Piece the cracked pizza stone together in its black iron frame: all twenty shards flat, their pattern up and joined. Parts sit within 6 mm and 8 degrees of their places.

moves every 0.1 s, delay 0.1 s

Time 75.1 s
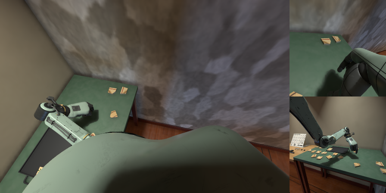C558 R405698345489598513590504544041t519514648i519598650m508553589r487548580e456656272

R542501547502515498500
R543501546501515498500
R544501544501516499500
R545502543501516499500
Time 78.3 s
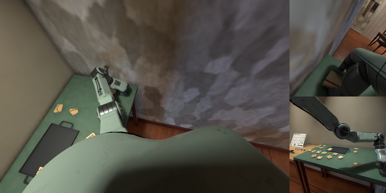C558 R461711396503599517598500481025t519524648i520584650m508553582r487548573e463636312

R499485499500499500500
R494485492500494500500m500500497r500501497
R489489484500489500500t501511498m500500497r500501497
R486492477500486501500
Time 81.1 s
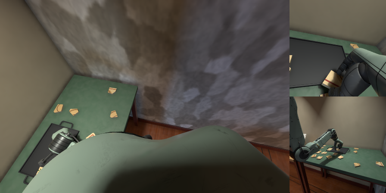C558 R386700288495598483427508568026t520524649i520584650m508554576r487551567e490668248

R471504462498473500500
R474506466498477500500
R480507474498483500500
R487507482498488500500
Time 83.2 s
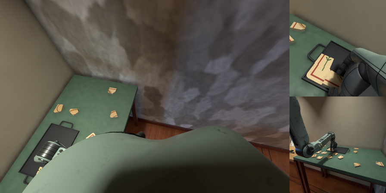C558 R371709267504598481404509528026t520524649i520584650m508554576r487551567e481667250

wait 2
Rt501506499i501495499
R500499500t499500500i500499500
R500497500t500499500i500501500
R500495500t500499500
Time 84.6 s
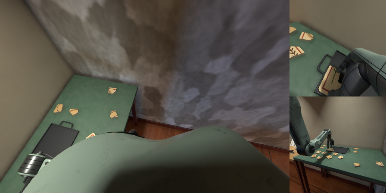C558 R365700253504599484404508527037t519518649i520594650m508553585r487548577e475666248

R476495445504499501500m500500502r500500501
R476496445503498501500
R477498445503498501500
R477500446504498502500
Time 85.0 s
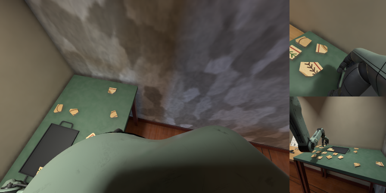C558 R355698229503599490403505525037t519517649i520594650m508553589r487549579e465663242

R476502446503498502500
R477503446503498501500
R478505450503498501500
R481507457503499502500
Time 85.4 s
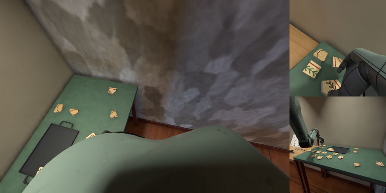C558 R344699204502600497403503523037t519517649i520594650m508553589r487549579e453658231

R486509469502499502500
R492509480
R496506491
hold
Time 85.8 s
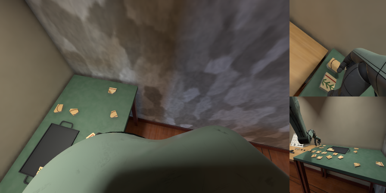C558 R338702190500600500402500521037t519517649i520594650m508553589r487549579e446653223

R500501501
hold
hold
hold
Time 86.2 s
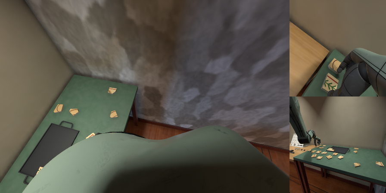C558 R337703189500600500402500521037t519517649i520594650m508553589r487549579e446653223

R500510501
R500520501
R500518500
R500511500
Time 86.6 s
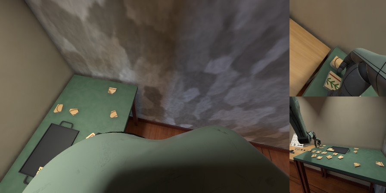C558 R337709189500600500402500521037t519517649i520594650m508553589r487549579e446653223

hold
R500501500
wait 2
Rt500502500i500498500
Rt500505500i500495500
Rt500509500i500492500
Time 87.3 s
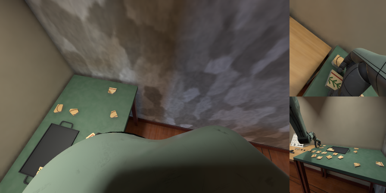C558 R337711189500600500402500521037t519518649i520594650m508553589r487549579e446653223

Rt500511500
Rt500504500i500495500
Rt500501499i500497499
Rt501504499i501492499m500500498r500500498
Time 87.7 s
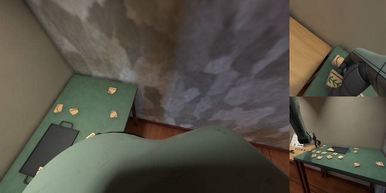C558 R337711189500600500402500521028t519523649i519589650m508553589r487549579e446653223

Rt501509498i501489498m500500496r500500496
Ri501490499
Rt501511498i501490498m500500496r500500497
Rm500500496r500500497
Rm500500496r500500497
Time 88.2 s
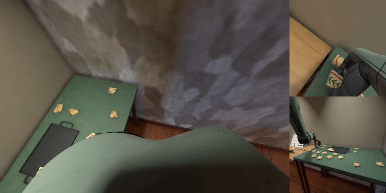C558 R337711189500600500402500521027t519524649i519587650m508553585r487549575e446653223

Rm500500496r500501497
R501498500m500500496r500501497
R501491500
R500484502500498500500m500500497r500501497
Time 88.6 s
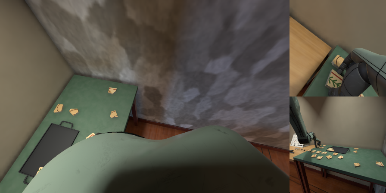C558 R337710189500600500402500521027t520524648i519587650m508553579r487550571e446653223

R501483510501494500500
R502485519500488501500m500501498r500501498
R504488528500482501500
R505490535500478501500
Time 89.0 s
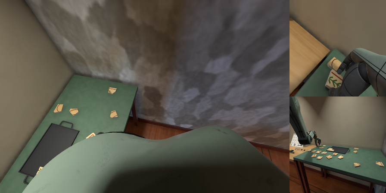C558 R338704193499600500401499511027t520524648i519587650m508553576r487551568e448655227

R505492537499477501500
R504494537499477501500
R504495536500477501500
R505497537500477501500
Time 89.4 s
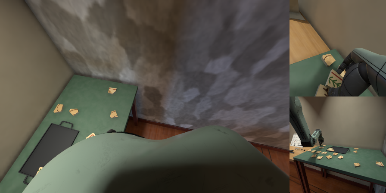C558 R339700209497600499403497477028t520524648i519587650m508554576r487551568e452658237

R504497538499477501500
R504498539499476501500
R504499540499475501500
R505500542499474500500
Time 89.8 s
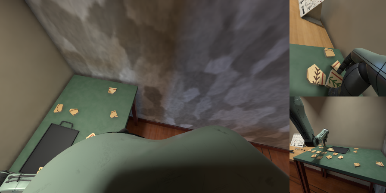C558 R341698226495600497418494443028t520524648i519587650m508554576r487551568e451658247

R505501544499472500500
R505504546499471499500
R504505544499473499500
R504506540499476499500
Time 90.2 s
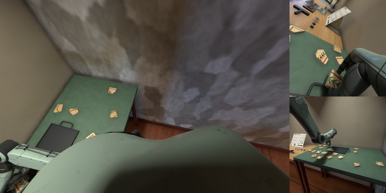C558 R344699245496600493449492414028t520524648i519587650m508554576r487551568e441652258

R504508530499481499500
R502508520499487500500t500510499r500501499
R501506509500494500500
R501502503501498499500
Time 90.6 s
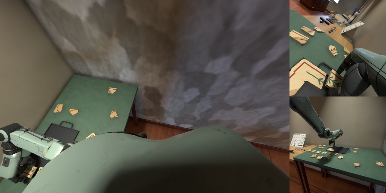C558 R345703258497599490476489403028t520524648i519587650m508554576r487551568e430642267

hold
hold
hold
R500506499
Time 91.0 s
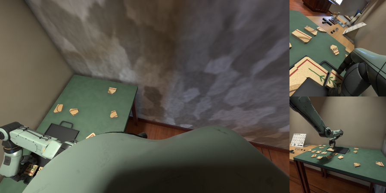C558 R345703259498600490478490403028t519523649i519587650m508554576r487552567e429640268

R500512499501500500500
R501512499
R501510500
R501506499
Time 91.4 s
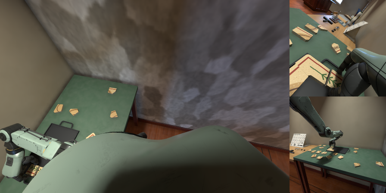C558 R345707259499600491478491403028t519523649i519587650m508554576r487552567e428640268

R501502499
R502500498
R502500498
hold
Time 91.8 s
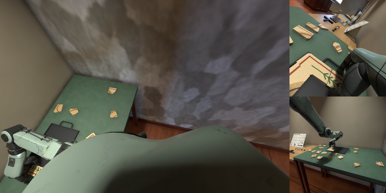C558 R346709258498600491478491403028t519523649i519587650m508554576r487552567e429641267

R500499499
hold
hold
R500499500t500508499i501493499
R500498500t500503500i500497500
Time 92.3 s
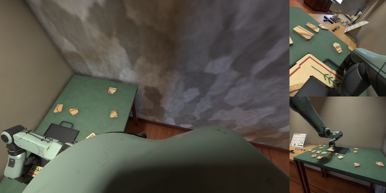C558 R346709258498600491478491403028t519523649i519587650m508554576r487552567e429641267

R500497500t500499500i500501500
R500496500
R500492500t500499500i500501500
R502488500i500501500
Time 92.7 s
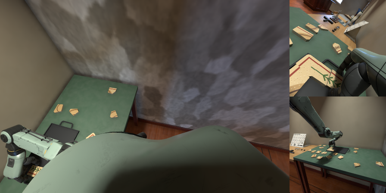C558 R346708258498600491478491403030t519522649i519588650m508554576r487552567e429641267

R512486502500502500500t500497500i500504500m500499505r500498505
R522486504501505500500t500494500i500508500m500499507r500497507
R530489505501507499500t500491500i500510500m500500507r500497508
R535492505501507499500t501490500i500511500m500500507r500499507
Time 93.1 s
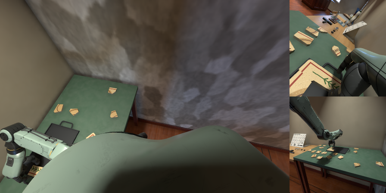C558 R351702259498600492474492404034t519519649i519592650m508553580r487550571e437647266

R538494505501508499500t501489500i500511500m499500506r500500505
R543495506501509499500i500508500m499499505
R547496507501510499500t500495500r500500502
R553498508501511498500
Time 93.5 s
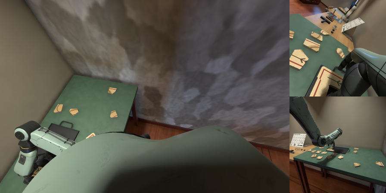C558 R368698261497600495462494408053t520507649i519606650m508553588r487549578e454658262

R559499509501512498500
R562501510501513498500
R562503510502513497500
R558506509502512497500
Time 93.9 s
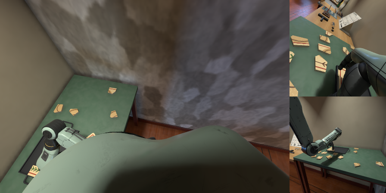C558 R393697266497600497445496416056t519505649i519607650m507552589r487549580e478666255

R553508508501511498500
R542510506501509498500
R529512504501506498500
R517510503501503498500
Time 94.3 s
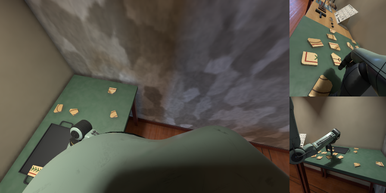C558 R415700270498600499432498427056t519505649i519607650m507552589r487549580e497668244

hold
R501501500
hold
hold
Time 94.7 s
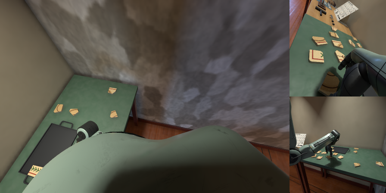C558 R420703270500600500430499429056t519505649i519607650m507552589r487549580e500668241

R500502500t500499500i500499500
R500511500t500502500i500496500
R500519500500501500500t500506500i500492500
R500518500t500510500i500490500
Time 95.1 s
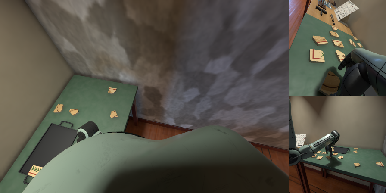C558 R420705270500600500430500429055t519504649i519606650m507552589r487549580e500668240

R500511500t500510500i500489500
R500505500t500510500i500495500
Rt500498500i500499500
Rt500501500i501496500m500500499r500500499
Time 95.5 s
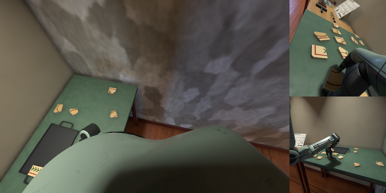C558 R420710270500600500429500429041t519514649i519596650m507552589r487549580e501667240

Rt500505499i501491499m501500497r500500496
Rt500509499i501490499m501500496
Rm500500496r500500496
Rt501511499i501489499m500500496r500500497
Rm500500496r500500497
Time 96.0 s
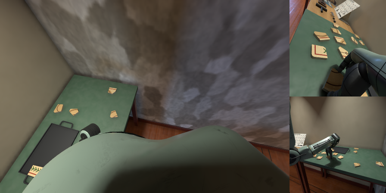C558 R420711270500600500429500429040t519514649i519594650m508552585r487549576e501667240

Rm500500496r500500497
R500496500m500500496r500501497e500496500
R500488500e500488500
R500481500m500500497r500501497e500481500
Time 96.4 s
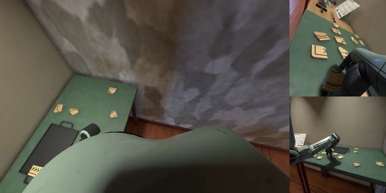C558 R420711270500600500429500429040t520514649i519594650m508552580r487549572e501667240

R500475500e499479501
R500474500m500501498r500501498e499480501
R500477500e499480501
R500479500m500502499r500502499e500480500
